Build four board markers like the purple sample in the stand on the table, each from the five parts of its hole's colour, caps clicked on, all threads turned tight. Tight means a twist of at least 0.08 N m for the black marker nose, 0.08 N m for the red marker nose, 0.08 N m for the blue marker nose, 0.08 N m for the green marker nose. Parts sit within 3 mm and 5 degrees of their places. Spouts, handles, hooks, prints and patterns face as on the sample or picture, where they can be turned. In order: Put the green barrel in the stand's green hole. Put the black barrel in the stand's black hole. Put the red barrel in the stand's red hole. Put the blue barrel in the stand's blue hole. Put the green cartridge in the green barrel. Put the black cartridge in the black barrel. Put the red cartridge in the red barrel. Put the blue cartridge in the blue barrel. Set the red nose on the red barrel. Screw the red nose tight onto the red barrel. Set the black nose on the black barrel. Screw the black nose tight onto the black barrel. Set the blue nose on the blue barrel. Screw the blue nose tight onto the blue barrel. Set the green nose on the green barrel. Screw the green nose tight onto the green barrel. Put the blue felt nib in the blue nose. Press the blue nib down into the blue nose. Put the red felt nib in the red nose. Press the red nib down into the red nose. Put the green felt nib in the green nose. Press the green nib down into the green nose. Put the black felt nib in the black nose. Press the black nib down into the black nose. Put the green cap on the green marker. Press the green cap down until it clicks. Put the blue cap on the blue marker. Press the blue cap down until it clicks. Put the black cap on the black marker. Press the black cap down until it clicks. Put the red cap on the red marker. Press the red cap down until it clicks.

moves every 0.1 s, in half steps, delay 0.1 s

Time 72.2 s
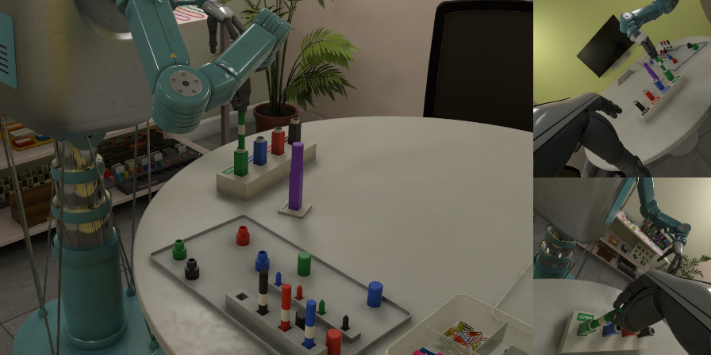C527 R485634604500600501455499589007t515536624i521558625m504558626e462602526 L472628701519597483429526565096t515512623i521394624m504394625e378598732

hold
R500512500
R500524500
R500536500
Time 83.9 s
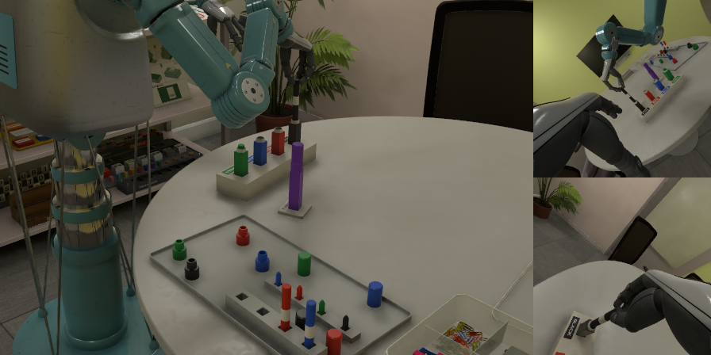C527 R517633650502600500580498560007t515536624i522559625m504558625e486618571 L472628701519597483429526565096t515512623i521394624m504394625e378598732

R500508500
hold
hold
hold
R500512500
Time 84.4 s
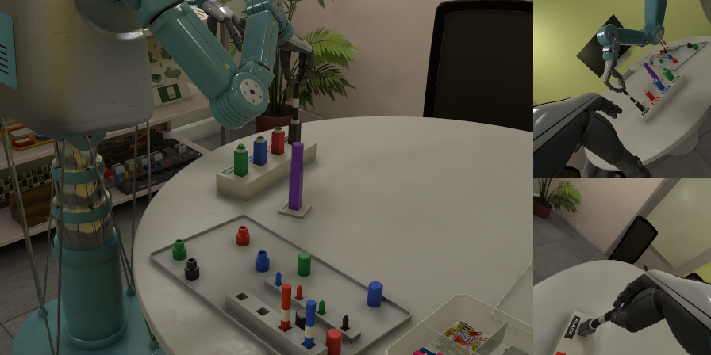C527 R517634650502600500580498560007t515536624i522559625m504558625e486618571 L472628701519597483429526565096t515512623i521394624m504394625e378598732

R500524500
R500536500
R502544501
R500550500
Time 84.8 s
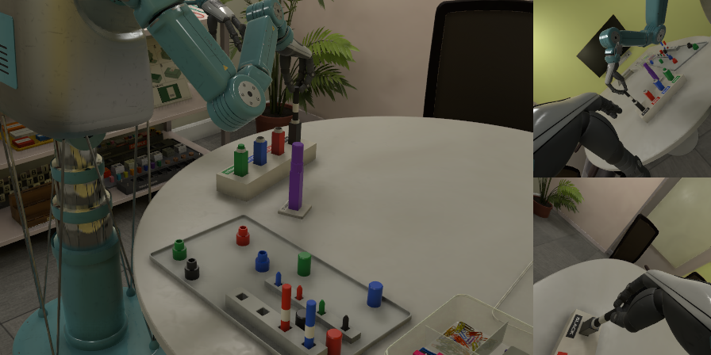C527 R517640650502600500580498560007t515536624i522559625m504558625e483620569 L472628701519597483429526565096t515512623i521394624m504394625e378598732

R501548498
R502548501t500509497
R502546501
R500538500
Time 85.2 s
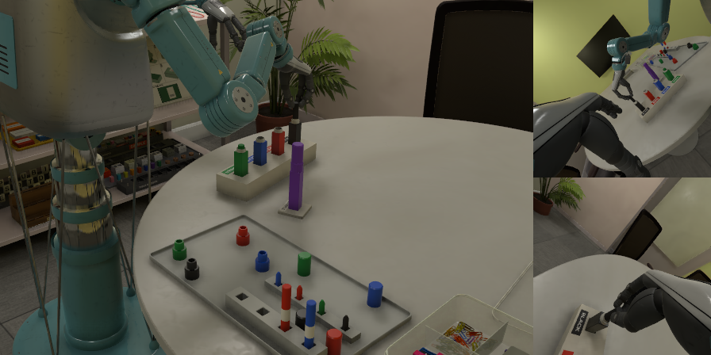C527 R518650651502600500580498560007t515537624i522559625m504558625e479622567 L472628701519597483429526565096t515512623i521394624m504394625e378598732

R500530500
R500516500
hold
hold
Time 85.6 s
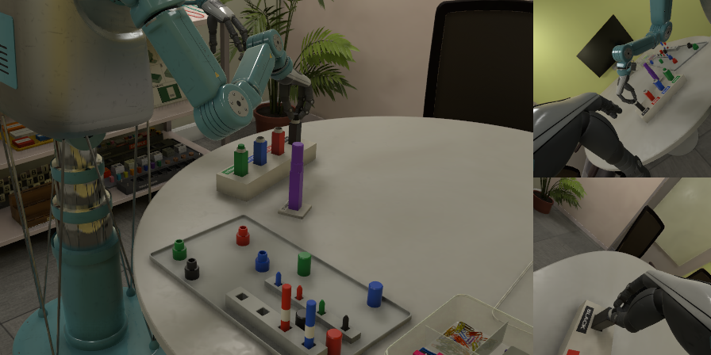C527 R518655651502600500580498560007t515537624i522559625m504558625e478623567 L472628701519597483429526565096t515512623i521394624m504394625e378598732

R502500501t500507498i499495499
R502502501t500502500i500498500m500499500
R500500500t500499500i500501500m500501500
R500496500t500499500
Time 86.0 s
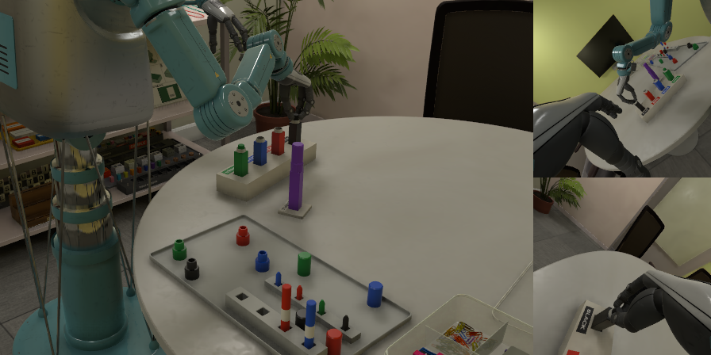C527 R518655651502600500580498560009t514535625i522559625m504558625e478623567 L472628701519597483429526565096t515512623i521394624m504394625e378598732

R500482500t500499500i500502500m500502500
R500464496t500498500i500503500m500503500
R500446477498506499500t500494500i500506500m500507500
R500438451500512500500t501493500i500506500m500507500
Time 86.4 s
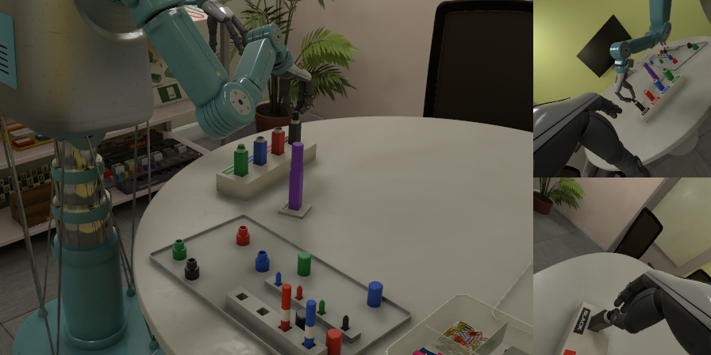C527 R518648649502600500581498559015t514532624i522563625m504562625e480621566 L472628701519597483429526565096t515512623i521394624m504394625e378598732

R503446415500520500500i500503500
R505462388499526502500
R507474373499530502500i499500500
R508482369500534500500t500499500
